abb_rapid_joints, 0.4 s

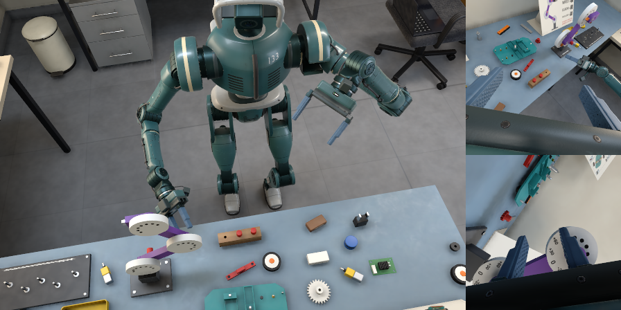R joints -8 35 2 106 78 -19 -1, 523 -303 126, 92 35 -14, -18 73 66, 45. L joints 69 44 -23 125 -93 88 24, 418 116 450, 50 -66 -55, -76 -64 8, 110. Torso joints 419. Base. Camera 1014 -142 1308, -54 3 -84, 13 99 -5
T_ROB_R: MoveAbsJ [-8.5,34.9,1.8,106.4,77.8,-19.2,-1.2], vmax, fine, tool0;
T_ROB_R: g_MoveTo 45.3;
T_ROB_L: MoveAbsJ [69.3,43.5,-23.5,125.4,-93.2,87.9,24.0], vmax, fine, tool0;
T_ROB_L: g_MoveTo 110.0;
Set_torso [419.3];
Set_base [0.0,0.0,0.0];

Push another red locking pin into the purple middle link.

T_ROB_R: MoveAbsJ [3.4,39.8,-9.3,110.4,58.5,-41.1,11.6], vmax, fine, tool0;
T_ROB_L: MoveAbsJ [69.3,43.5,-23.4,125.3,-93.2,87.9,24.0], vmax, fine, tool0;
